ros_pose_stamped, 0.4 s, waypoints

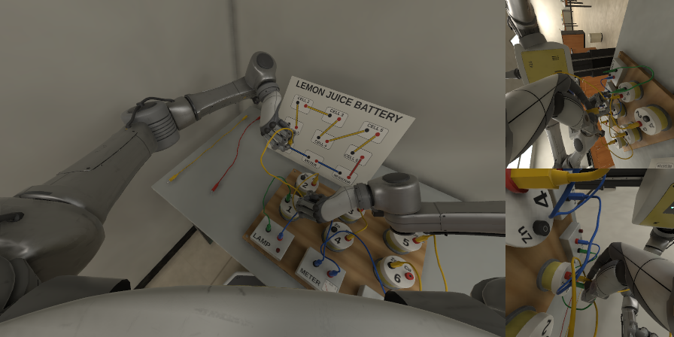R 379 -133 119, 58 59 -56, -71 70 0, 0, tips 18 40 123, 19 62 124, 6 47 80, -11 44 72. L 501 -97 229, -37 -74 -56, 89 -45 0, 0, tips 18 -40 122, 19 -62 124, 7 -49 68, -12 -46 60. Base. Camera 129 0 617, 59 2 -81, 4 -100 0
right_pose: {position: {x: 0.3791, y: -0.1334, z: 0.1193}, orientation: {x: -0.342, y: 0.813, z: 0.183, w: 0.434}}
right_gripper: {position: 0.0000}
right_thumb: {thumb_x: 0.0180, thumb_y: 0.0405, thumb_z: 0.1226}
right_index: {index_x: 0.0189, index_y: 0.0621, index_z: 0.1242}
right_middle: {middle_x: 0.0064, middle_y: 0.0465, middle_z: 0.0797}
right_ring: {ring_x: -0.0110, ring_y: 0.0438, ring_z: 0.0717}
left_pose: {position: {x: 0.5006, y: -0.0969, z: 0.2291}, orientation: {x: 0.751, y: 0.464, z: -0.400, w: 0.247}}
left_gripper: {position: 0.0000}
left_thumb: {thumb_x: 0.0180, thumb_y: -0.0399, thumb_z: 0.1215}
left_index: {index_x: 0.0194, index_y: -0.0622, index_z: 0.1238}
left_middle: {middle_x: 0.0072, middle_y: -0.0486, middle_z: 0.0677}
left_ring: {ring_x: -0.0116, ring_y: -0.0463, ring_z: 0.0600}
base: {forward: 0.0000, left: 0.0000, turn_left: 0.000}

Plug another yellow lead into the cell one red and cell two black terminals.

right_pose: {position: {x: 0.3789, y: -0.1334, z: 0.1158}, orientation: {x: -0.342, y: 0.813, z: 0.183, w: 0.434}}
right_thumb: {thumb_x: 0.0191, thumb_y: 0.0493, thumb_z: 0.1201}
right_index: {index_x: 0.0203, index_y: 0.0534, index_z: 0.1211}
right_middle: {middle_x: 0.0067, middle_y: 0.0469, middle_z: 0.0794}
right_ring: {ring_x: -0.0110, ring_y: 0.0438, ring_z: 0.0697}
left_pose: {position: {x: 0.5004, y: -0.0970, z: 0.2292}, orientation: {x: 0.751, y: 0.464, z: -0.400, w: 0.246}}
left_thumb: {thumb_x: 0.0189, thumb_y: -0.0516, thumb_z: 0.1167}
left_index: {index_x: 0.0204, index_y: -0.0522, index_z: 0.1188}
left_middle: {middle_x: 0.0072, middle_y: -0.0477, middle_z: 0.0684}
left_ring: {ring_x: -0.0116, ring_y: -0.0463, ring_z: 0.0599}
